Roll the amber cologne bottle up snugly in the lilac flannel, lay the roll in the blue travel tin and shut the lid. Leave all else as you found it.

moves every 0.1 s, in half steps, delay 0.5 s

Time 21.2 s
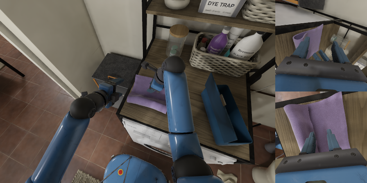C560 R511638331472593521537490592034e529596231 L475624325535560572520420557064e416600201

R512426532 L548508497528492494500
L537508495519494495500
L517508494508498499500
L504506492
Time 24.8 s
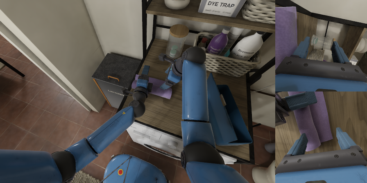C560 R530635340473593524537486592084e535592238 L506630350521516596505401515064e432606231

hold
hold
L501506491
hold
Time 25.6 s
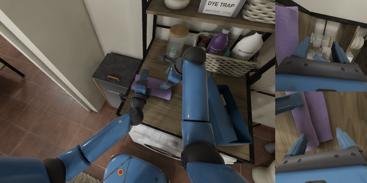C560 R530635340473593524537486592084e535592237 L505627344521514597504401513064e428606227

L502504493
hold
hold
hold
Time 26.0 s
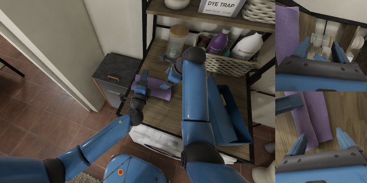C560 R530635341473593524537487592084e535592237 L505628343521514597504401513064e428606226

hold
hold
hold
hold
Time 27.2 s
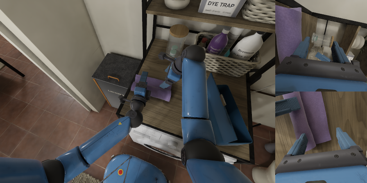C560 R530635342473593524536486592084e535591240 L504629342522514597504401513064e427606226

L529484596503500497500
L530470598507500495500
L528454598510498492500
L528434598514498491500
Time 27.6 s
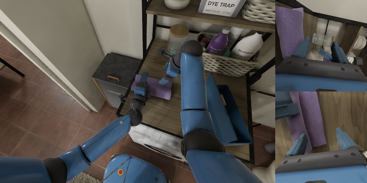C560 R529634348472593524532485594084e535587245 L505632344523513596504401513062e430606228

L523418585518500491500
L519406568522500496500
L509404541
L500402517
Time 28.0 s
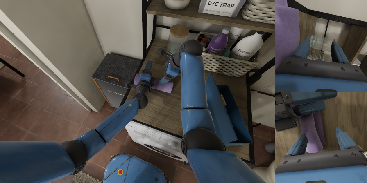C560 R529635349472593524532485594084e535587245 L511633363523513596504401512060e443604242

hold
L491400510
hold
hold
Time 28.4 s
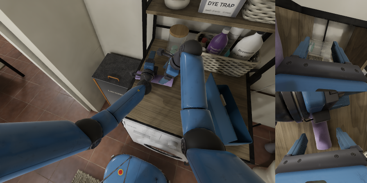C560 R529635349472593524532485594084e535587245 L517633382524511596502401511064e453598258

R504398552
R505398554
R505398554
hold
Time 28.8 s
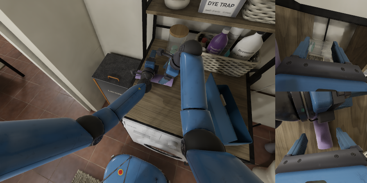C560 R529634348472593524532485594084e535587245 L518634384526512596503401511064e454597259

R504394552
hold
hold
R493404562535498498500
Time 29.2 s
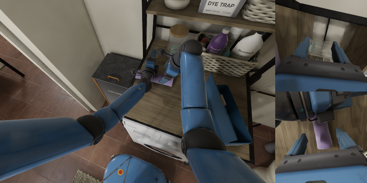C560 R529635349472593524532486594084e535586246 L519634384527512596503401511064e454597259

R485416574538498499500
R479416582540500498500
R479412587542500497500
R478408589542498499500
R480400590
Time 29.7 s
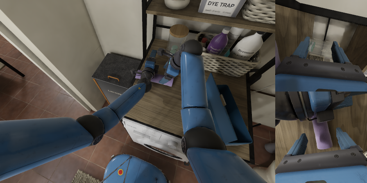C560 R529635349472593523532486594084e535586246 L519634384527512596503401511064e454597259

R490378589
hold
hold
R501354583547498500460
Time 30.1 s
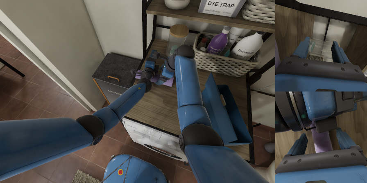C560 R525644352472593524531485594084e534584248 L519634384527512596503401511064e454597259

R500354581547498500460
R500356581546500498460
R501356583
R501356583547498500460
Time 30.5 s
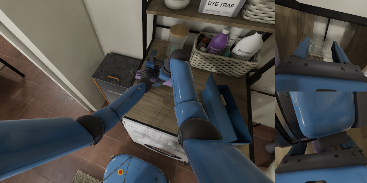C560 R522650353471593523531487594084e533582251 L519634384527512596503401511064e454597259

R500356581547498500463
hold
hold
hold
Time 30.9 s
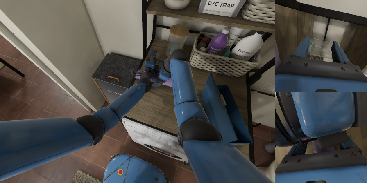C560 R522650353472593523531486594074e532582251 L519634384527512596503401511064e454597259

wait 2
L467396514517490494500
L444394516516490496500
R501356583544500499500 L420402508513490495500
R499352577 L409412491509494495500
R500336570544502499500 L413424477508498497500
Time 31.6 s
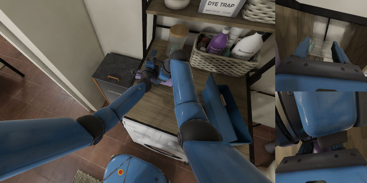C560 R522650353471593523530486594046e533583251 L519634384527512596503401511064e454597259

R502320568544504499500 L422438469508500499500
R506320564547510500500 L429450464506500500500
R516336549548522504500 L437456463502500499500
R523346540546532504500 L444464463500500500500
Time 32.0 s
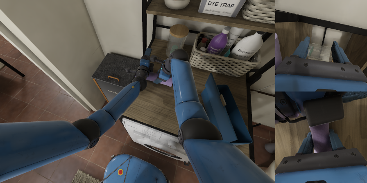C560 R522650355471593523531486594046e533582251 L508631385523512596503401512064e448600255

R523356534543532506500 L448468464498502501500
R519376529538528505500 L462476465494504500500
R515392524536524504500 L474482465492504501500
R514402520533524503500 L480488463492504501500
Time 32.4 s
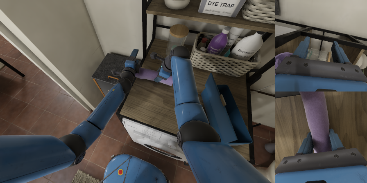C560 R523644354472593525535485592046e533585248 L491628380523514596504401513064e438604243

R517408517530524502500 L482492462490506502500
R521406509531528503500 L480496452484508504500
R528398494536540506500 L475496426474510505500
R530388476544546505500 L471496404466514506500
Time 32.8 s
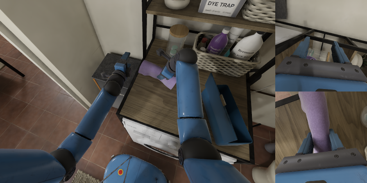C560 R527637353476589539554478581046e533591239 L481626372524519595505402518064e432606233

R521380454547538500500 L467498393462516508500
R513378438546526498500 L466502391460516508500
R510382430541518496500 L467504393460514508500
R519392429531514497500 L467504404464512507500
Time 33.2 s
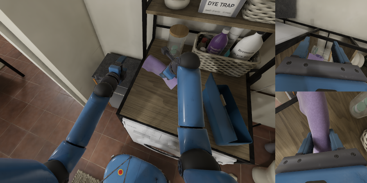C560 R531632352483585551569474567046e533595232 L477625364527529592508404528064e429606224

R540406430518512502500 L471508421470510507500
R562418432505512507500 L479510444479508506500
R576428434493514511500 L488510473488504502500
R584432433488514513500
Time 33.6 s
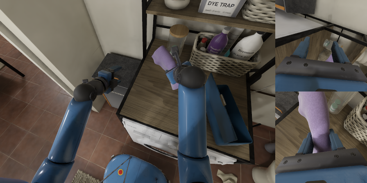C560 R538614342502566575587462532046e531603213 L470623341535556575519417553064e425604211

R588432431486514514500 L494510496
R590434431487514516500
R591442430487516516500
R595468433484518514500
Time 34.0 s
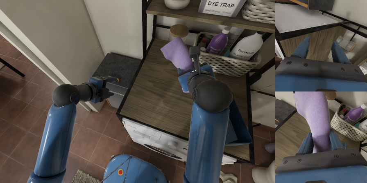C560 R548595327509557582590460518046e532605203 L465622324538572558527432568064e426602205

R594514448482522515500
R586556462480522516500
R576580468480520514500
R558590468479514512500
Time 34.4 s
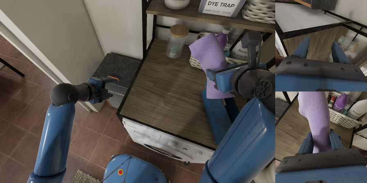C560 R567583313509568573596474513046e539603211 L465622324538573556528433569064e426603205

R536594463477502508500
R516588462477494506500
R505566466481492505500
R500538477488492502500
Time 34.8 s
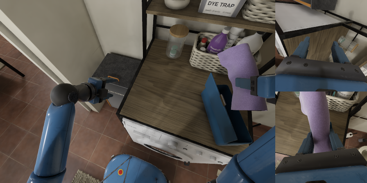C560 R585585304510578562599486502046e548600215 L465622323538574556528433569064e426603205

R500508487
R502490495503498497500
hold
hold
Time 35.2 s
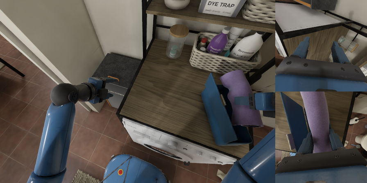C560 R596608297504590544600496498046e548602211 L465622324538574556528433569064e426603205

hold
hold
R500480496 L494508496
R500478494 L492510496
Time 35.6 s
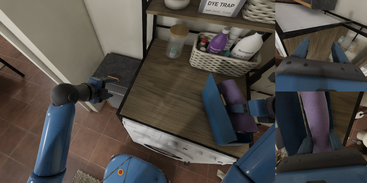C560 R595619294499594534600500503046e548602210 L465622324538574556528433569064e426603205

R500478494 L492510495
hold
hold
hold
